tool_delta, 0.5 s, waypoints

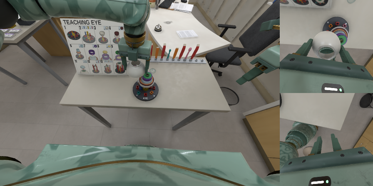R 375 257 214, 1 100 1, 92 -1 39, 30. L -18 301 311, -1 100 -1, 98 1 -21, 85. Base. Camera 478, 0 86 52, 100 0 0

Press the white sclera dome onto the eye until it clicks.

R500500500500500500500 L512551537499501500490 B500500500
